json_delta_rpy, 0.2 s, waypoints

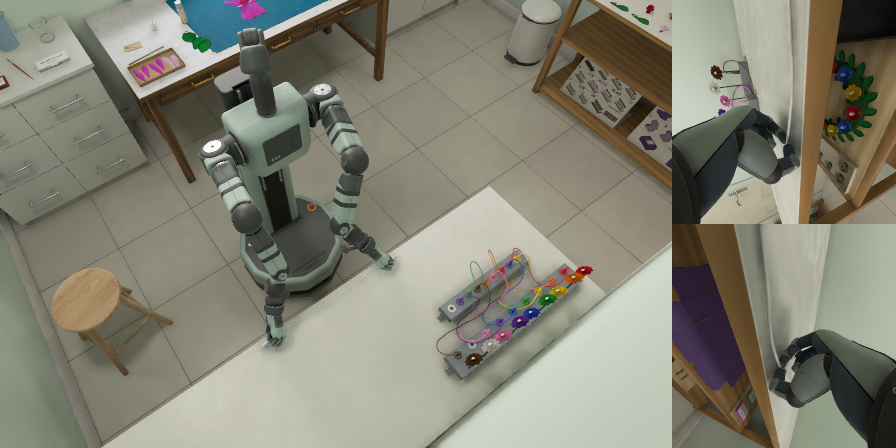R 577 -383 3, 0 -65 -76, 100 -1 1, 0, tips 14 30 90, 17 43 91, 6 37 58, -8 34 52. L 579 131 2, 9 64 -76, -99 15 1, 0, tips 15 -29 90, 16 -45 91, 5 -37 57, -8 -34 52. Base. Camera 1103 -433 1570, -42 27 -86, 58 81 -3

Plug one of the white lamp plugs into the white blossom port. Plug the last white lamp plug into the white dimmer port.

{"right": {"position": {"x": 0.2, "y": -0.6, "z": -1.4}, "rotation": {"roll": -0.4, "pitch": 0.3, "yaw": 0.0}, "thumb": {"thumb_x": 1.3, "thumb_y": 5.5, "thumb_z": -2.3}, "index": {"index_x": -0.2, "index_y": -5.0, "index_z": -2.7}, "middle": {"middle_x": 0.0, "middle_y": 0.0, "middle_z": -1.6}, "ring": {"ring_x": 0.0, "ring_y": 0.0, "ring_z": -0.8}}, "left": {"position": {"x": 0.3, "y": -0.1, "z": -0.4}, "rotation": {"roll": 0.0, "pitch": 0.2, "yaw": -0.1}, "thumb": {"thumb_x": 0.3, "thumb_y": -2.9, "thumb_z": -1.4}, "index": {"index_x": 0.1, "index_y": 3.0, "index_z": -1.1}, "middle": {"middle_x": 0.0, "middle_y": 0.0, "middle_z": -1.1}, "ring": {"ring_x": 0.0, "ring_y": -0.5, "ring_z": -1.8}}}
